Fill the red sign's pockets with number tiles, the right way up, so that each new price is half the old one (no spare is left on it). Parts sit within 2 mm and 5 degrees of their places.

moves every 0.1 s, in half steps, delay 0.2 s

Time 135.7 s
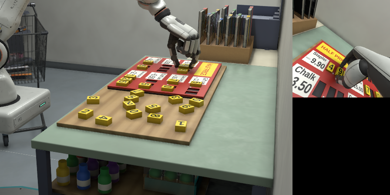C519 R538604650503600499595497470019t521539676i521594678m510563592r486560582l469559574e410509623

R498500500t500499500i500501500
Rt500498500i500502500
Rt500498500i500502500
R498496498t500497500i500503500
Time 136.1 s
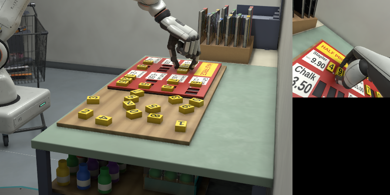C519 R538605650503600499595497470021t521537676i521596678m510563592r486560582l469559574e410509623

Rt500497500i500503500m500499505r500498503l500499502
Rt501497500m499499508r500496505
R498492498i500502500m499500509r500498509l501496505
R498484500m499500508l501499504
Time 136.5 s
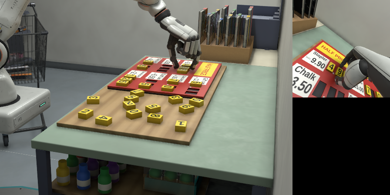C519 R539605650503600499595497470025t521535676i521599678m510563593r486560582l469559574e410509623

R496476500m500499505r500501505
R496472496t500502500i500497500m500500504r500500504l501500506
R495468482500504500500t500504500i500496500
R493468463500510500500i500495500m500501502
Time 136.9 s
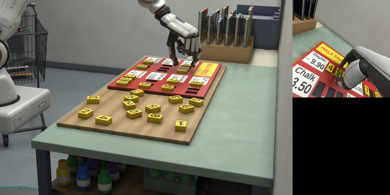C519 R538602650503600499595497470027t522533676i522601678m509561603r486557591l469557580e409508623

R489474437500518500500t500501500i500498500m500500501l500500501
R484482413500526500500t500504499i500494499m500500497r500501496l500500497
R482488394500530500500t500499500i500499500m500500501r500501500l500499500
R480492388500530502500t500502500i500496499m500500499r500500499l500500499
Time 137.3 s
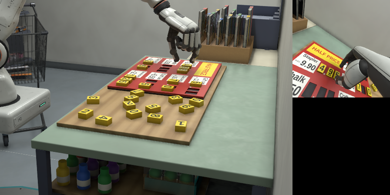C519 R537596640503600499592496461022t522537676i522597678m509562605r486557594l470556585e407506620

R480496388500530502500t499499501i499501500m500500502r500499502l500500502
R480498388498530500500t500501500i500498500l501501500
R478502386498532500500t500504499i500495499m500500496r500501497l501501497
R480504386498532502500t500499500i500501500m500501501r500500501l501500500
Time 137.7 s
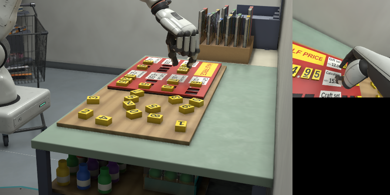C519 R534595619503600499583497444019t522538676i522594677m509561604r486557593l469555584e403504615

R480506386498532502500
R480508386498532500500i499504501
R480510388498532500500l500500501
R480510388498530502500
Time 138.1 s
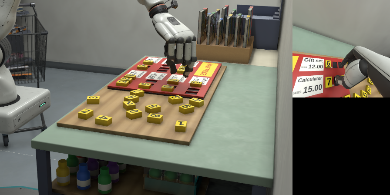C519 R529596592502600499565498424020t521537676i522596678m509562605r486557594l470556584e402504610

R483510403498526502500
R486510419496522500500
R490512445496516500500
R492512467498510500500
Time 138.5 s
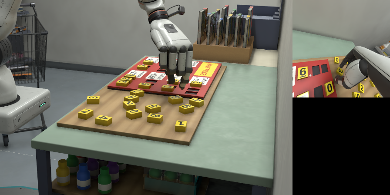C519 R526598570502600498548498412022t521537676i521597678m509562605r486557594l470556585e405505605

R497506484
hold
hold
hold
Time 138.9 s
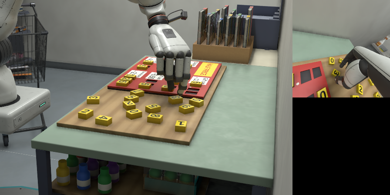C519 R525600563502600497542497409022t521537676i521597678m509562605r486557594l470556585e406505604

hold
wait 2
R498500502
hold
hold
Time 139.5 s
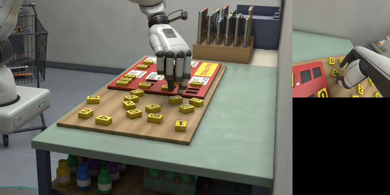C519 R525600563502600497542497409022t521537676i521597678m509562605r486557594l470556585e407506604

hold
R498506498
R498514498500502500500
R498520500
R498520502t500502500i500497500
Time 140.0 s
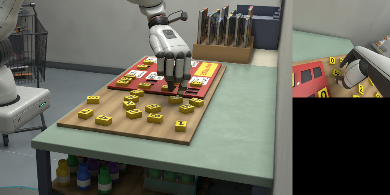C519 R525602564501600497542497409022t521537676i521597678m509562605r486557594l470556585e407506604

R498518500m500500499r500500499
R498514498t500505499i500495499m500500496r500500496l500501497
R498508498t500503500i500496500m499500500r500501500l501500500
R498502500t500503500i500495500m500500502r500500501l500500501
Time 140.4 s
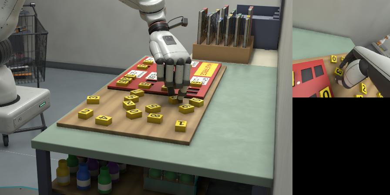C519 R525606564501600497541497409019t521538676i522594678m509562605r486557594l470556585e409507604

Rt500502501
Rt500503501i500495500m500500501
Rt500504500
Rt500501499i500498499
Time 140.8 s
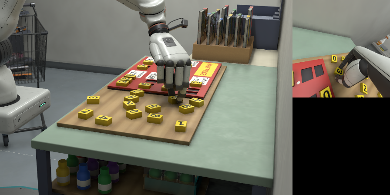C519 R525607564501600497541497409013t522542677i522590678m509562606r486557594l469556585e409507604

Rt500505498i501495498m500500498r500501498l501500498
R498492500t500506498i501494498m500499495r500500496l501501496
R498482500r500500496
R498468500m500500495r500500496l501501496
R496462500500498500500m500500495r500500496l500501497
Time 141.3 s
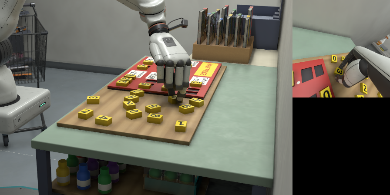C519 R525607564501600497541497409012t521542676i522588678m509562605r486557593l470556584e409507604

R496466504500488500500t501506499r500500496l500501497
R493476512500476500500m500500496r500501496l500501497
R488482521500456500500m500500496r500501496l500501497
R486486529500438500500
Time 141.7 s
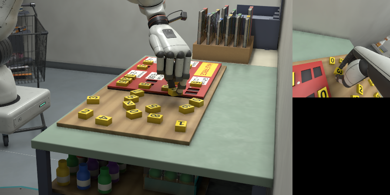C519 R525600564501600497545496411011t521543676i522588678m509562597r486557587l470558578e406505604

R483486535500432498500m500501497r499501497l500500498
R481490537502436498500
R481490539502446498500
R483492539502452498500m500501499r500502499
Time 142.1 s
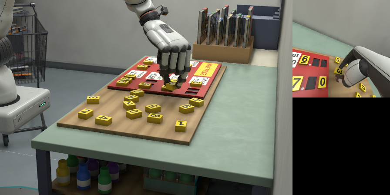C519 R522597570502600497577497436011t522543676i522588678m509562593r486558583l469558575e395501604

R483494539502458500500
R483496537502462500500
R481498539502464500500
R483498539502464498500
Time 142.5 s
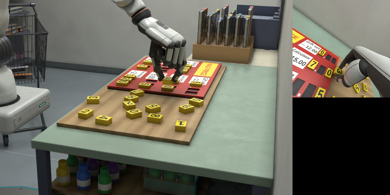C519 R519596578503600498594496465012t522543676i522588678m509563592r486559582l469558575e388499604

R483500541504464500500
R483500539504464500500
R483500539502460500500
R483502539502456500500
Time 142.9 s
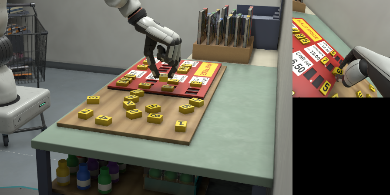C519 R516596586504600498600496492012t522543676i522588678m509564592r486560581l469558574e384498604

R481504541504450500500
R483504539504446502500
R483504539502438502500
R485504539502432500500
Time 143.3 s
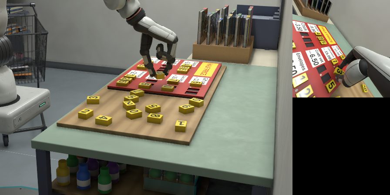C519 R512597596504600500596497528012t522543676i522588678m509564592r486560581l469558574e385498604

R483506539504424500500
R483506539504422502500
R485506535504430504500
R488506529502442504500
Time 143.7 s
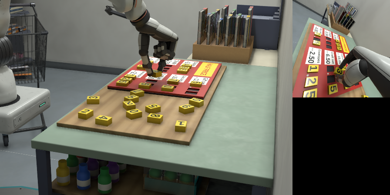C519 R509598604504600501571497571012t522543676i522588678m509564592r486560581l469558574e392500601

R491508519502458502500
R493506512504474502500
hold
hold
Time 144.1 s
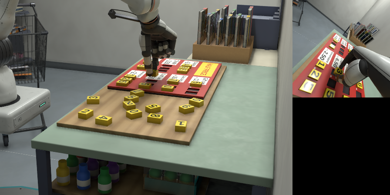C519 R507599611502600502534497594012t522543676i522588678m509564592r486560581l469558574e403504599

hold
R498500500
hold
R498504500
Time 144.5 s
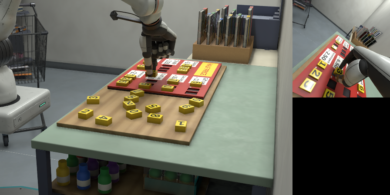C519 R506600611501600504529496596012t522543676i522588678m509564592r486560581l469558574e405505599

R498510500
R498514500500502500500
R498514500
R496512500
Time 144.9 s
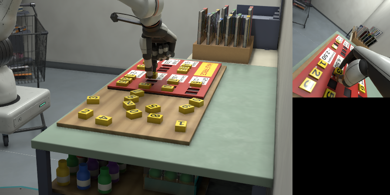C519 R506601611501600504530496595012t522543676i522588678m509564592r486560581l469558574e406505599

R496510500t501504499i500496499
R498506500t500501500i500499500
R498502500t500499500i500501500
R498500500t500499500i500501500
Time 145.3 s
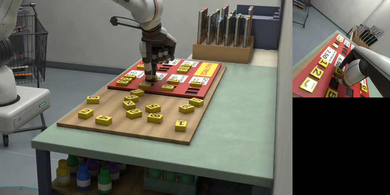C519 R506604611501600504530496595012t522543676i522588678m509564592r486560581l469558574e406506598

Rt500498500i500502500
Rt500498500i500503500
Rt500496500i500504500
hold
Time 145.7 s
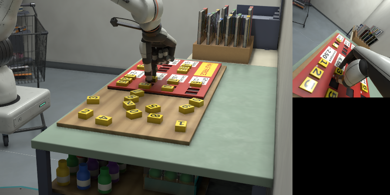C519 R506605611501600504530496595015t522541677i522590678m509564592r486560581l469558574e406506598

hold
R498492500t500499500i500502500m500500503r500498505l501498503
R498484500t500495500i499507500m500496506r500498506l501497504
R496476500m500497507r500499504l501497505
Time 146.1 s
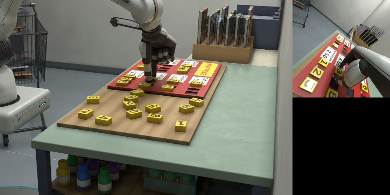C519 R506605611501600504530496595020t521537677i522594678m509564592r486560581l469558575e406506598

R494472496t500495500m500500504r500500503l501498504
R489470483m500500503r500500503l500500502
R480470466m500500503l500500503
R464474439500502500500m499500503r500500503
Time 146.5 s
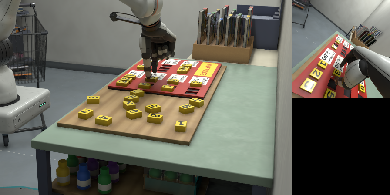C519 R506600611501600504530496595028t521533677i521601678m509561598r486558588l470555580e405505599

R450482416500504500500m499500503r500500503l501500503
R441488401500506502500m500500503r500500503
R439494395498506502500m500500503
R438498393498504502500m500501503r500499502l500501501
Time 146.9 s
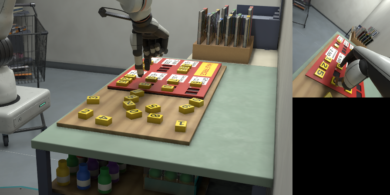C519 R498595597502600504532496595028t521532677i521601678m509561602r486558591l470555583e399503597

R436500391500504502500
R436502391500504504500
R438504393498504504500
R440506393498504502500
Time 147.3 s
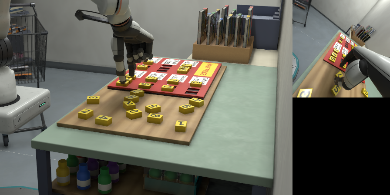C519 R485595574503600504536495593029t521532677i521601678m509561605r486557594l470556585e393502592

R438508393498504502500
R438512391498504504500
R440512393498504504500
R445512406498504504500
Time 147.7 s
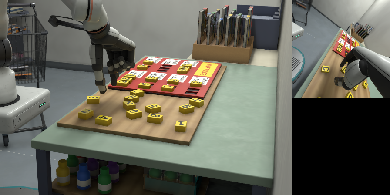C519 R471596551503600504539495592029t521532677i521601678m509561605r486557594l470556585e391502586

R454514422
R470514448498502502500
R482512469
R491506487
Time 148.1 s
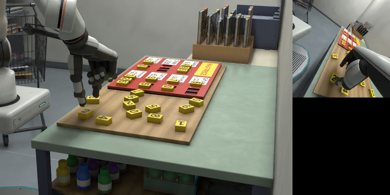C519 R461599532502600504541495591029t521532677i521601678m509561605r486557594l470556585e391505577

R496502496
hold
hold
R500508502
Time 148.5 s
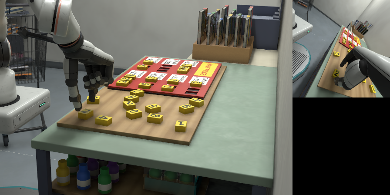C519 R459600529502600504542496591029t521532677i521601678m509561605r486557594l470556585e391506574

R500516502500502500500
R498522502
R498522500t500503500i500497500
R498518500m500501500r500500499l500500499
R500512502t500505499i500494499m500500496r500500496l500500497
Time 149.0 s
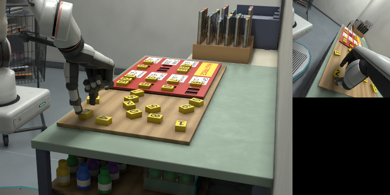C519 R459603529501600504543496590029t521532677i521601678m509561605r486557594l470556585e392507574

R500508502t500503500i500495500m500501501r499500500l501500500
R498504502t500504500i500495500
Ri500496500m500500503
Rt500503500i500495500r500500501l500500501
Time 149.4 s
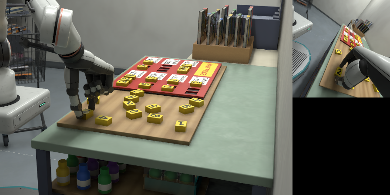C519 R459607529501600504543496590022t521536676i522596678m509561603r486557591l470556583e392507573

Rt500501500i500498500
Rt500504499i500495499m500500497r500500498l500500498
Rt500505499i500494498m500499495r500500496l501500496
R500492500t500507498i500493498r500500496
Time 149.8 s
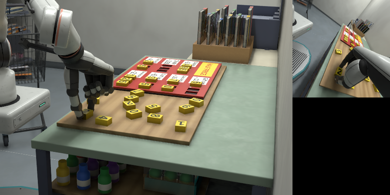C519 R459607529502600503543496590019t522537677i522594679m509561606r486557594l470556585e392507573

R500482500m500500495r500500496l501501496
R498470502i501494499m500500495r500500496l501501496
R498464504t500506499r500501496
R503468512500506500500m500500496r500501496l500501497
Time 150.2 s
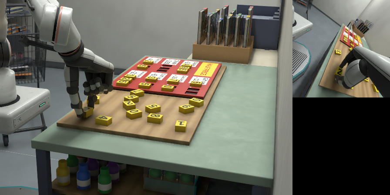C519 R459605529502600504543496590018t521538676i521593678m509561599r486557589l470556580e392507573

R508476527500514500500t501507499m500500496r500501496l500501497
R513482547500524500500
R517484565500534500500m500501497r500502498l500501498
R520486578500540500500
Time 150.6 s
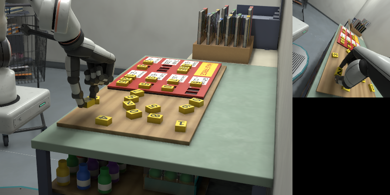C519 R461599533502600503549496587018t521538676i521593678m510561594r486558584l469558576e390505577

R522488582500542498500
R522490582500538496500t500506499m500501499r499501499
R522490582500536496500
R522492582500534498500
